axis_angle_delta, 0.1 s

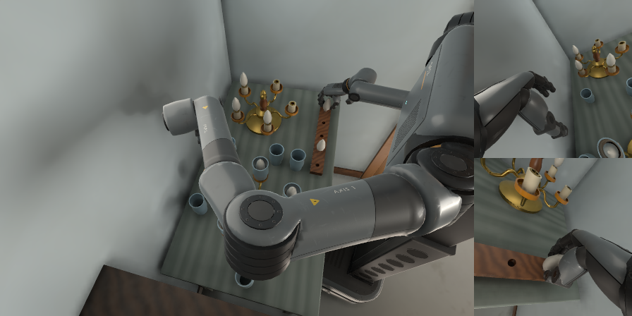R 341 -395 58, 0 -1 -100, 98 -19 0, 27, tips 17 25 123, 26 69 125, 6 68 124, -13 40 64. L 630 136 364, 0 0 -100, -62 78 0, 76, tips 16 0 124, 28 -93 125, 6 -93 125, -13 -40 67. Base. Camera 252 500 1018, 30 -42 -86, -89 -46 -8

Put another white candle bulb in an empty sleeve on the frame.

right position: 1.3 0.1 2.3; rotation: -0.01 -0.03 1.00 1.3; gripper: 1.2; thumb: 0.1 1.3 -0.3; index: -0.1 -0.9 -0.2; middle: 0.0 -0.8 -0.2; ring: 0.0 0.0 -0.3
left position: 0.0 0.0 0.0; gripper: 7.6; thumb: 0.0 0.0 0.0; index: 0.0 0.0 0.0; middle: 0.0 0.1 0.0; ring: 0.0 0.0 0.0
base: 0.0 0.0 0.0
